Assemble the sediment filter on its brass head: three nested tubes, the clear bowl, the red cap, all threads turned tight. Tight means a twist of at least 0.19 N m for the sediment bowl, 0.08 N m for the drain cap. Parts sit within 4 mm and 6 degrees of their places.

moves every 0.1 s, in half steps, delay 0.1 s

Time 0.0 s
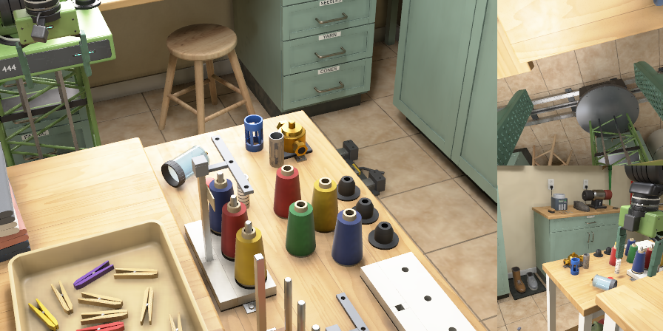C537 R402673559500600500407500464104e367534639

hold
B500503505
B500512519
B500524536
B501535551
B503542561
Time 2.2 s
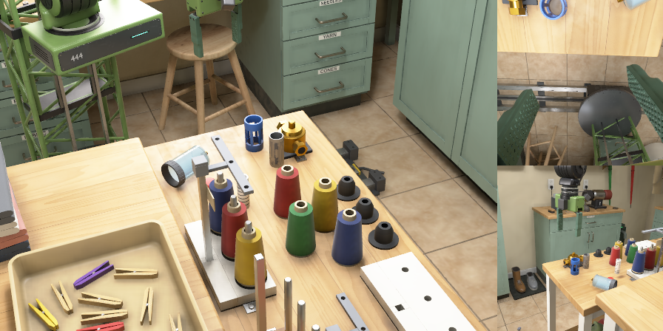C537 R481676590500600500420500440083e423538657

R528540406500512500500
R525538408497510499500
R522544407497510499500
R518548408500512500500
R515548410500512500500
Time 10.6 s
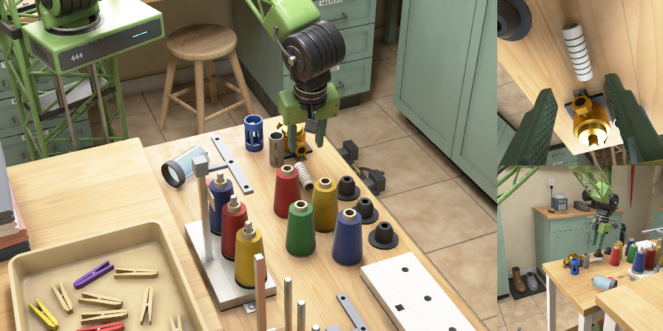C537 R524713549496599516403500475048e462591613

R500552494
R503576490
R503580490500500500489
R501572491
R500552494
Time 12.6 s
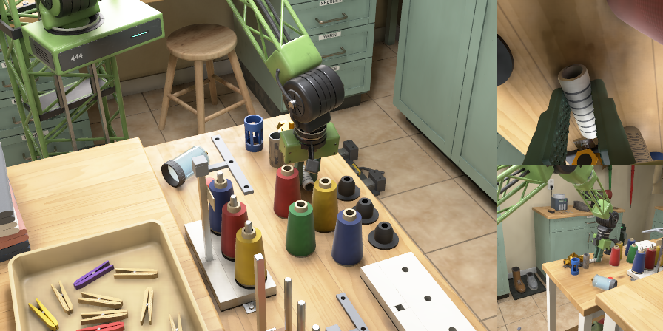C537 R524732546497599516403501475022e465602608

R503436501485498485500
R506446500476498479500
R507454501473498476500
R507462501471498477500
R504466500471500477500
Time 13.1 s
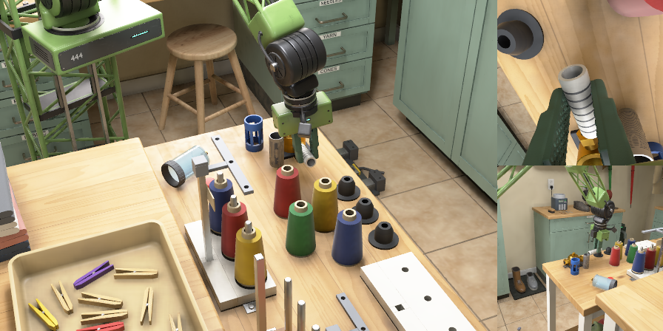C537 R526718546515599495405513472022e458583618

R505466502471500477500
R503468503470498480500
R502468504468500481500
R502468506466500481500
R501470508467500483500
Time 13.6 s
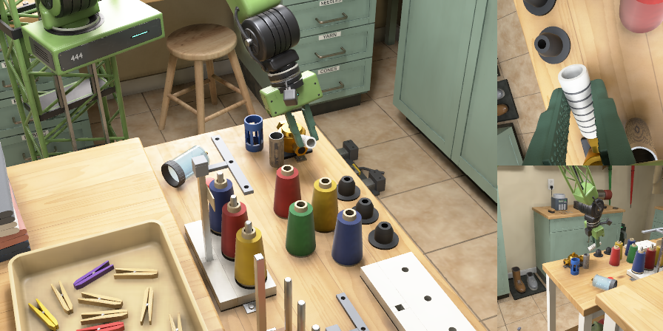C537 R527709547533589468408522466022e452570628

R500472511467500483500
R499476513467500483500
R498476516466500486500
R498478516465500488500
R497482519465500488500
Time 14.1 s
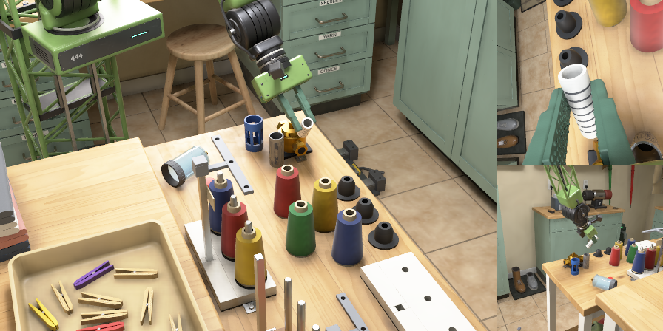C537 R526702551545569443412523459022e451564635

R497484523465500488500
R495486530464500491500
R494490533463500494500
R492494538463500494500
R490496543463500494500
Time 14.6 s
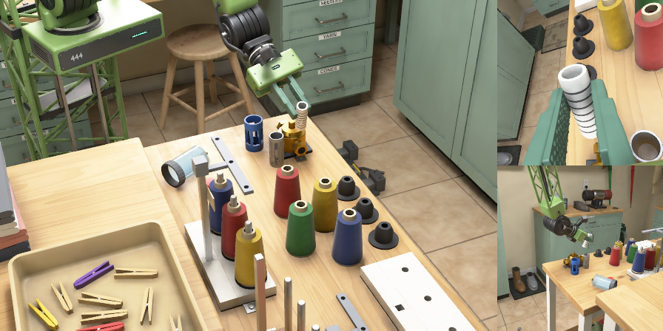C537 R525699559550543425414515452022e458566639

R487500553464500496500
R488504561465498499500
R488506561468498502500
R491508551475498502500
R495504530485500500500
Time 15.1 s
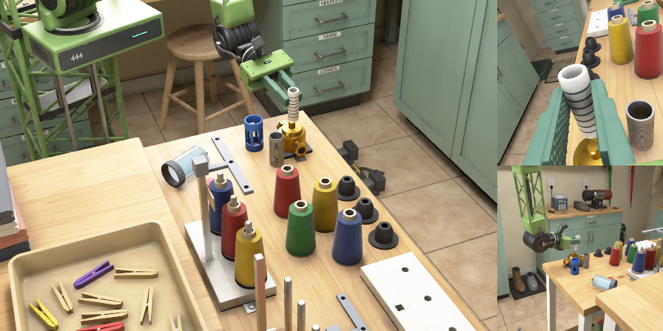C537 R521699573551521417415502448022e468573641

hold
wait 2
R500502500
hold
R500502500
hold
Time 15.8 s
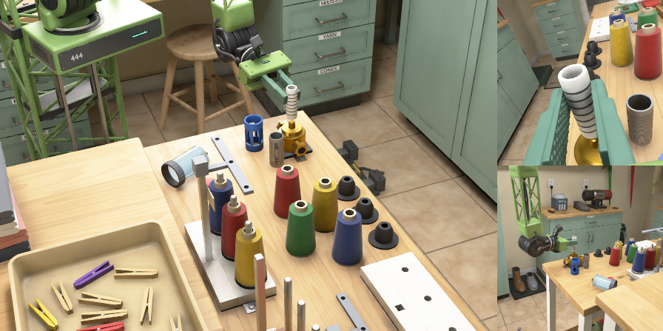C537 R521700575551517416415500448022e472576642

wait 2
R500510500
R502518499
R502520499
R500518500
R500522500
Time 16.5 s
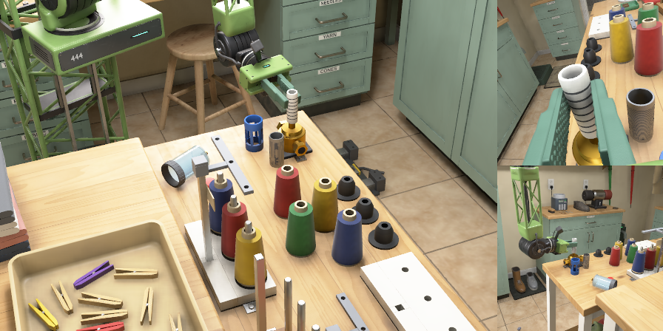C537 R521703575551517416415500448022e474579640

R500522500
R500514500
hold
hold
R500502500500500500513
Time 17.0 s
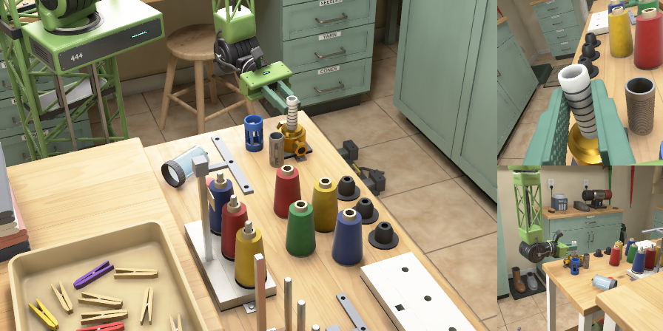C537 R521707575551517416415500448022e476582639

hold
hold
hold
R500482500499500498500
R499452498496500495500
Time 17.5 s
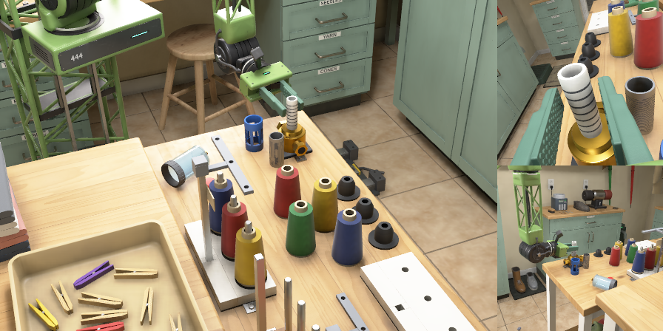C537 R521707575551516416415500448035e475581639

R500434500503498497500
R501442502519494503500
R502450504529492508500
R501456502533492512500
R501460502534490514521
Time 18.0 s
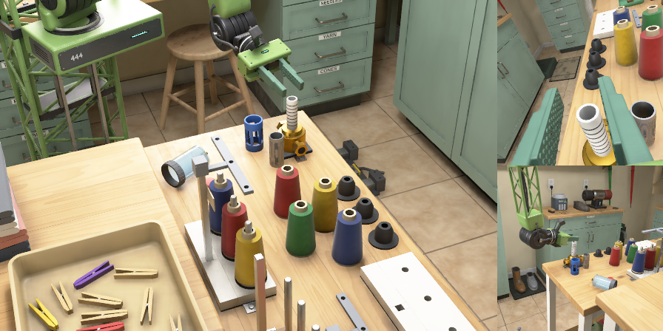C537 R521692575554528421417506445035e459561648

R497460499532490515500
R492470490531490518500
R491478482532492519500
R486494476533494521500
R485512474531494522500
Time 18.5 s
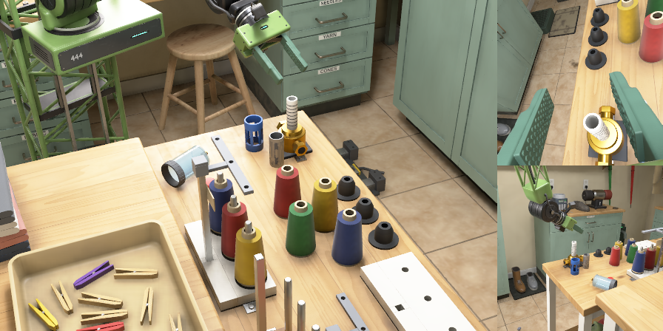C537 R520684573553558438420510441056e441548653

R485528474530494525500
R485534480528494525500
R485538485527494524500
R486540486527494524500
R489540489528494525500
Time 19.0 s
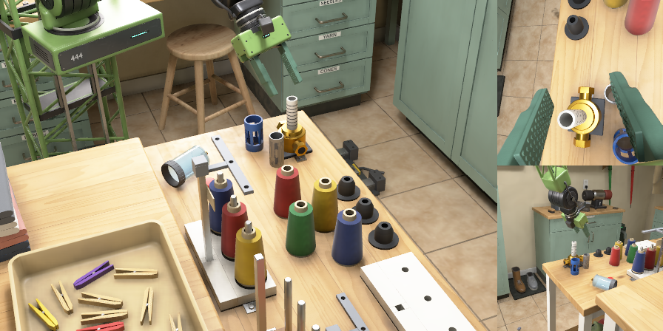C537 R516692567539582459421507439056e440551646

R489540494528494525500
R488542492526494526500
R486540493526494526500
R487540495526494526500
R488540496524494527500
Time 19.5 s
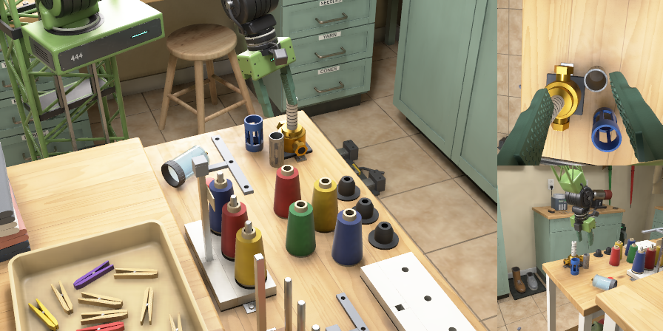C537 R512703565519597483423504436056e446561635

R490538497521494526500
R488532498520496522500
R490524497515498515500
R495512498508498508500
hold
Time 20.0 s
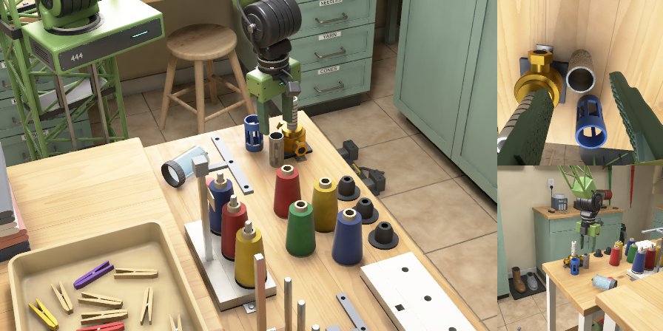C537 R510711564500600500426500433056e452570628

hold
hold
R503524501500500500489
R503548501
R502556499
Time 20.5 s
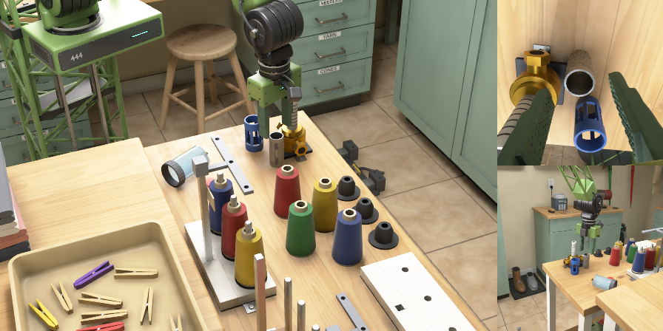C537 R510714564500600500426500433050e453571627

R500542500
R500524500
hold
hold
R500500500500500500483
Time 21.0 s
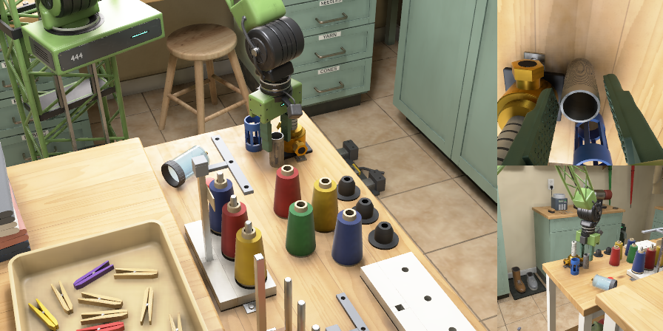C537 R510722564500600500426500433045e456576624

hold
hold
hold
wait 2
R500498500498500501496
R500494500
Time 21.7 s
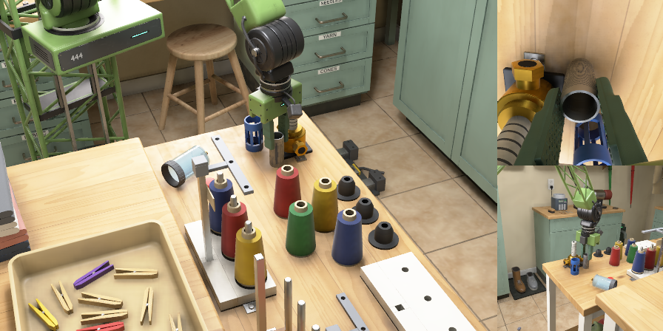C537 R510722564500600500426500433031e456576624

R502470499500500500500
R502442499
R501416502500498500500
R502406506500496500500
R505400511500494500500
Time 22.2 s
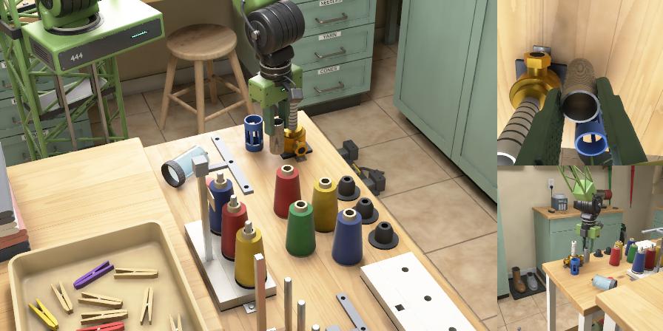C537 R510708564500600500427500432031e451568630

R509400518500494500500
R523412534500494500500
R533432549500494500500
R536468556500494500500
R532498552
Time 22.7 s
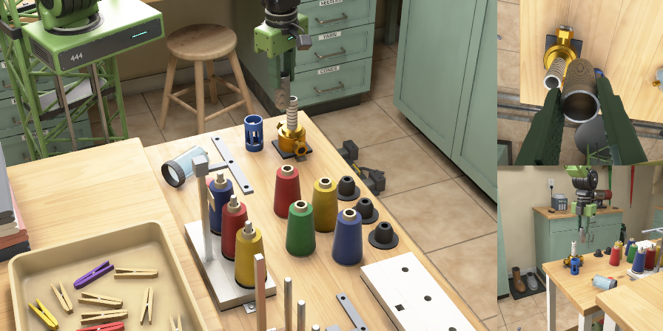C537 R515687572500600499430500429031e448558640

R519508531
R507502512
hold
hold
R500510500503500501500
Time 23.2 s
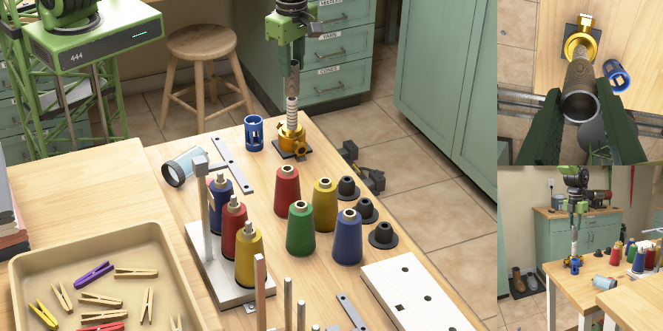C537 R519687579500600500431500428031e450557645

R498520501
R500528500502500499500
R498528501
R500542500
R500558500
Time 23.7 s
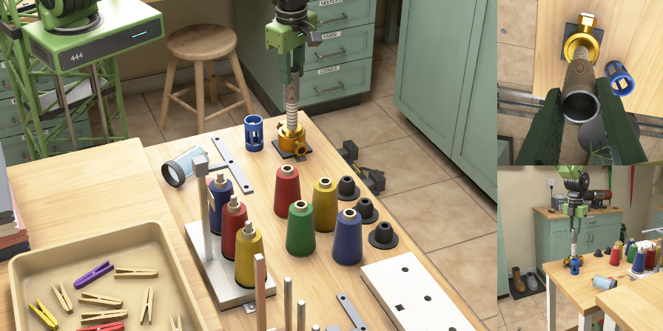C537 R519693579500600501431501428031e452561642

R500562500
R500558500
R500546500
R500532500
R498514501
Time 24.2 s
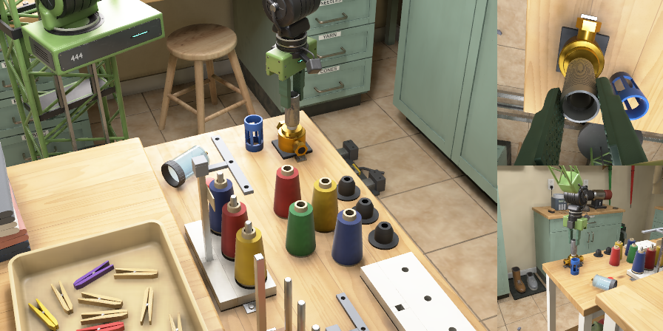C537 R519707579500600501431501428031e456566638

R500504500
hold
hold
R500502500500500500513
hold
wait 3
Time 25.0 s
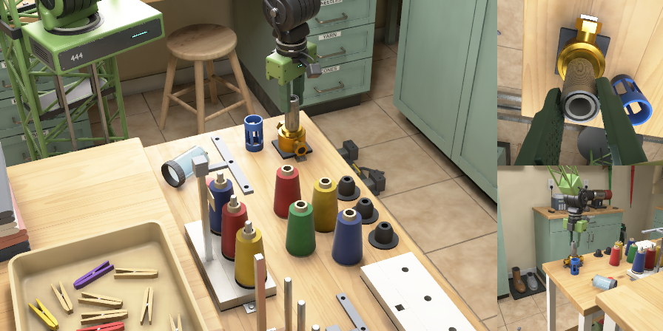C537 R519708579500600501431501428031e457567637

hold
hold
hold
R500486500
R500464500500498500500
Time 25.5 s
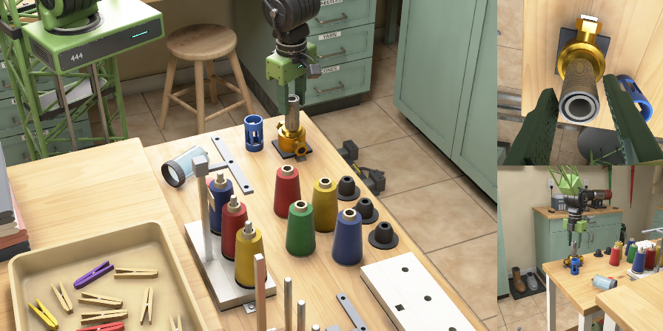C537 R519709579500600501431501428044e457567637

R486462502500494500522
R458482502500490500500
R437506504500488500500
R427526506498488501500
R431540507498490501500
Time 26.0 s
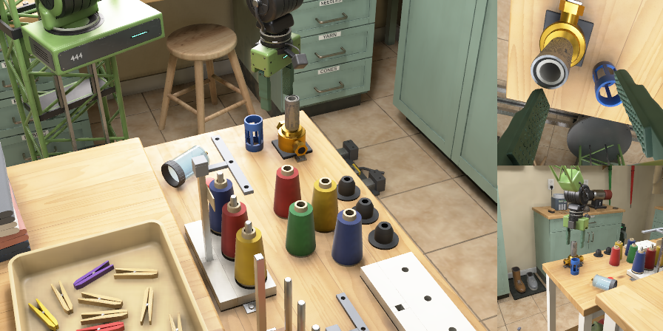C537 R507705580500600500438500422066e449561639

R440538505500492500500
R457524505500494500500
hold
R496502500
hold
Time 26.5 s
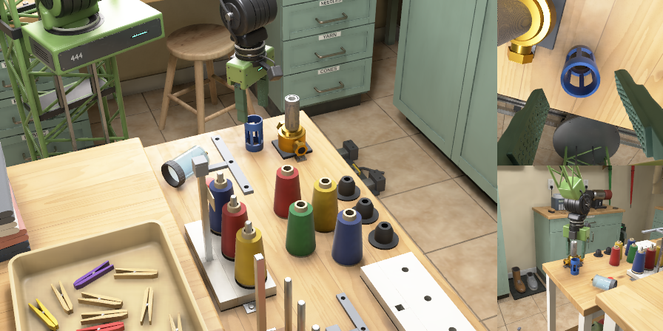C537 R498711581500600500441500419066e446560636

hold
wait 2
R503498501
hold
R500498500
hold
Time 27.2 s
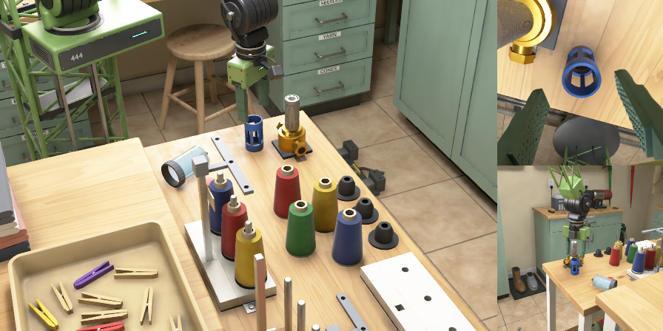C537 R498711581500600500441500419066e446560637

hold
R500520500500500500489
R500540500
R502554499
R500556500
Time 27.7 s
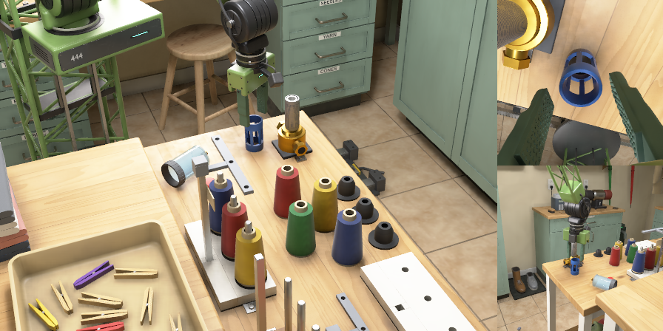C537 R498718581500600500441500419055e449564634

R500548500
R498536501
R498518501
hold
hold
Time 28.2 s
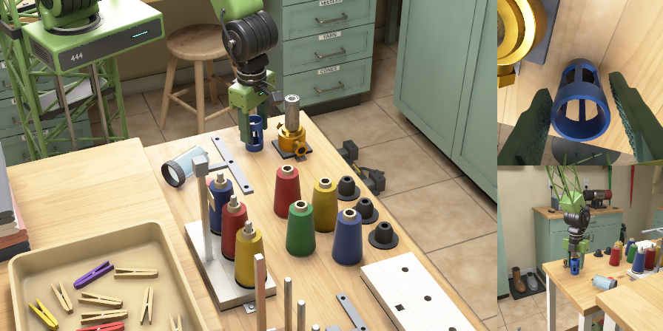C537 R498726581500600500441500419055e452568630

R500500500500500500483
hold
hold
hold
hold
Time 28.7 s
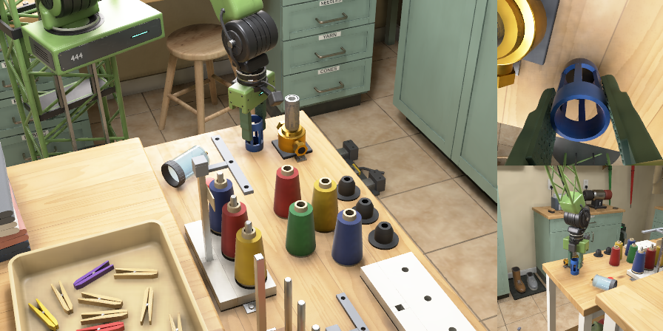C537 R498726581500600500441500419041e452568630

hold
R500498500500500500495
hold
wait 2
R500468500
R500434500500498500500
